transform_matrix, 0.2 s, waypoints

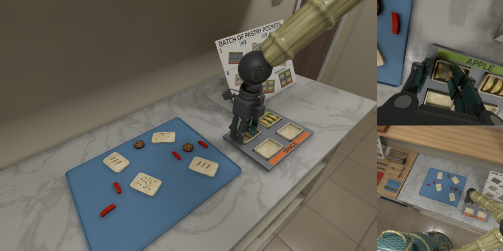R 639 -235 43, 1 1 -100, 3 -100 -1, 50. Base. Camera 333 173 499, 64 -41 -65, -57 -82 -6
matrix: 0.999 0.033 0.007 0.639 0.033 -0.999 0.006 -0.235 0.007 -0.006 -1.000 0.043; gripper: 0.050
base: 0.000 0.000 0.000

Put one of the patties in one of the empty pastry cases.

matrix: 0.999 0.034 0.007 0.640 0.034 -0.999 0.006 -0.236 0.007 -0.006 -1.000 0.054
